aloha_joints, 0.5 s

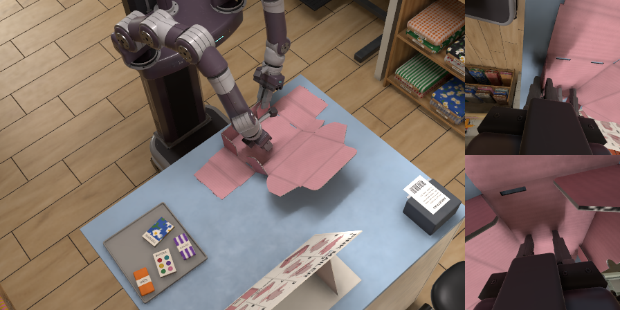R joints -9 57 8 86 41 34 59, 498 -35 19, -4 37 -93, -100 -9 0, 40. L joints -6 22 42 106 95 26 7, 390 57 53, 15 -46 -87, 99 10 12, 12. Torso joints 721. Base. Camera 1338 -719 1584, -46 31 -83, 63 77 -7
[-0.100, 0.386, 0.739, 1.844, 1.661, 0.462, 0.119, 0.13, -0.160, 0.991, 0.144, 1.505, 0.712, 0.599, 1.026, 0.42, 0.721, 0.000, 0.000, 0.000]

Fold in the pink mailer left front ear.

[-0.040, 0.167, 0.811, 1.942, 1.723, 0.459, -0.020, 0.43, -0.159, 1.011, 0.146, 1.493, 0.714, 0.598, 1.025, 0.43, 0.721, 0.000, 0.000, 0.000]
